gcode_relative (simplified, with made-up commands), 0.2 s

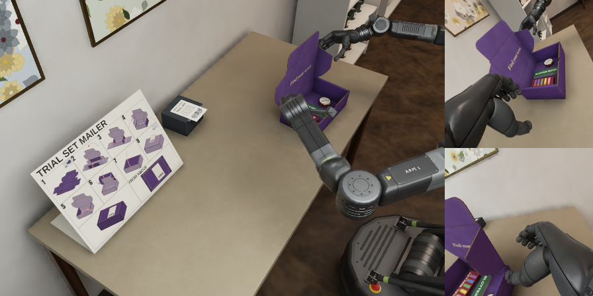R 629 -213 151, 10 84 -54, 99 -4 11, 61, tips 15 8 124, 21 84 125, 4 84 125, -13 84 122, -27 87 109. L 542 191 151, 9 -24 -97, -50 83 -25, 55, tips 15 -12 125, 21 -82 125, 4 -82 125, -13 -83 122, -27 -85 110. Base. Camera 124 1159 1089, 41 -55 -73, -80 -60 0

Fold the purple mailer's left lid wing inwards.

T1 G91 G1 X-13.5 Y-2.8 Z-4.4 A-5.2 B-6.6 C9.2 S59.9
T2 G91 G1 X8.5 Y7.9 Z11.3 A2.2 B2.7 C11.9 S55.2
